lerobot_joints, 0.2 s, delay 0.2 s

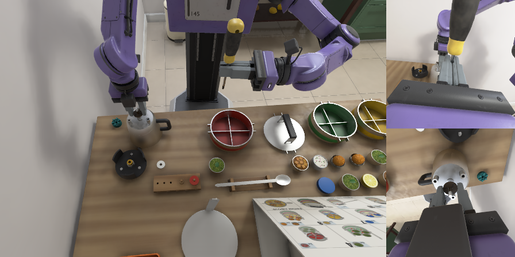R joints 148 -8 -4 96 29 -62 5, 531 -230 140, 0 0 -100, 10 -100 0, 29. L joints 61 48 126 103 132 55 -80, 505 21 298, -1 -100 -1, -100 1 0, 5. Torso joints 702. Base. Camera 896 -50 674, -50 -1 -87, -3 100 1
{"right_j1.pos": 148.4, "right_j2.pos": -8.4, "right_j3.pos": -4.1, "right_j4.pos": 95.9, "right_j5.pos": 28.6, "right_j6.pos": -62.4, "right_j7.pos": 5.0, "right_grip.pos": 31, "left_j1.pos": 61.4, "left_j2.pos": 47.5, "left_j3.pos": 125.9, "left_j4.pos": 102.6, "left_j5.pos": 132.0, "left_j6.pos": 54.7, "left_j7.pos": -80.4, "left_grip.pos": 5, "t1.pos": 701.7, "forward.pos": 0.0, "left.pos": 0.0, "turn_left.pos": 0.0}

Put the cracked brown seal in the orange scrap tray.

{"right_j1.pos": 154.1, "right_j2.pos": -5.8, "right_j3.pos": -6.9, "right_j4.pos": 89.9, "right_j5.pos": 29.3, "right_j6.pos": -72.7, "right_j7.pos": 9.6, "right_grip.pos": 27, "left_j1.pos": 61.5, "left_j2.pos": 47.4, "left_j3.pos": 125.8, "left_j4.pos": 102.5, "left_j5.pos": 132.0, "left_j6.pos": 54.7, "left_j7.pos": -80.3, "left_grip.pos": 0, "t1.pos": 701.7, "forward.pos": 0.0, "left.pos": 0.0, "turn_left.pos": 0.0}
